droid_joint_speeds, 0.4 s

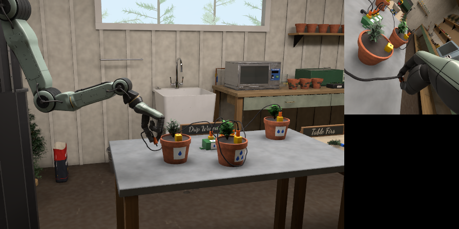R joints -26 13 95 -1 -68 -12, 614 266 151, 12 -11 -99, 81 58 3, 0, tips 6 46 145, 26 68 150, 8 54 76, -14 52 67. Torso joints 783. Base. Camera 1406 -779 543, -54 81 -21, 83 56 0

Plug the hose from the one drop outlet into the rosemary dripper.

[0.28, 0.29, -0.23, 0.78, -0.24, -0.10, 1.00, 0.008, -0.019, 0.009, -0.003, 0.016, 0.009, 0.000, 0.000, 0.000, 0.000, 0.000, 0.000, 0.000, 0.000, 0.000, 0.000]
